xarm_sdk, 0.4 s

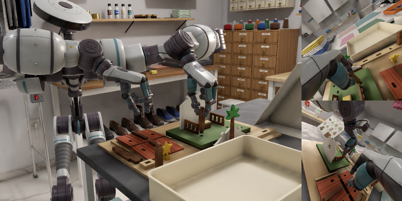R 591 216 131, 13 22 -97, 53 80 26, 6, tips 21 39 154, 23 77 155, 9 54 93. L 640 417 117, 3 1 -100, -88 -48 -3, 2, tips 21 -42 153, 24 -73 155, 9 -56 78. Camera 1518 12 396, -94 24 -24, 26 97 -3
right.set_servo_cartesian([590.8, 215.8, 131.2, 164.9, -0.7, 146.6])
right.set_gripper_position(46)
right.move_thumb(21.5, 38.9, 153.7)
right.move_index(23.5, 77.3, 154.7)
right.move_middle(8.9, 54.0, 92.6)
left.set_servo_cartesian([640.0, 417.3, 117.4, -178.1, -0.3, -61.1])
left.set_gripper_position(12)
left.move_thumb(21.0, -42.1, 152.9)
left.move_index(24.0, -72.7, 154.6)
left.move_middle(9.0, -55.5, 78.2)

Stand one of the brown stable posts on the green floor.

right.set_servo_cartesian([590.4, 215.8, 131.3, 164.9, -0.7, 146.6])
right.set_gripper_position(49)
right.move_thumb(21.5, 39.0, 153.7)
right.move_index(23.4, 77.2, 154.7)
right.move_middle(8.8, 54.1, 92.0)
left.set_servo_cartesian([639.5, 417.5, 113.0, -178.1, -0.2, -61.1])
left.set_gripper_position(0)
left.move_thumb(22.3, -55.8, 148.6)
left.move_index(25.8, -59.8, 150.0)
left.move_middle(9.0, -55.5, 78.0)
